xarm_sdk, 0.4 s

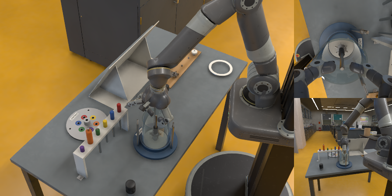R 463 130 169, 3 -1 -100, 85 -53 3, 28, tips 0 -27 158, 30 124 158, 0 24 160, -30 124 157. Base. Camera 291 1197 1431, 13 -67 -73, -98 -19 0
arm.set_servo_cartesian([463.2, 129.9, 168.9, 178.3, -0.5, 58.3])
arm.set_gripper_position(156)
arm.move_thumb(0.0, -27.2, 158.0)
arm.move_index(30.3, 123.7, 157.6)
arm.move_middle(0.0, 24.1, 160.2)
arm.move_ring(-30.3, 123.7, 157.4)
base.move(0.0, 0.0, 0.0)

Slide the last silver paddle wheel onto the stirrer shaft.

arm.set_servo_cartesian([462.8, 119.4, 204.1, 178.3, -0.4, 61.1])
arm.set_gripper_position(261)
arm.move_thumb(0.0, -35.6, 158.0)
arm.move_index(30.3, 124.3, 157.0)
arm.move_middle(0.0, 33.6, 160.2)
arm.move_ring(-30.3, 123.9, 157.3)
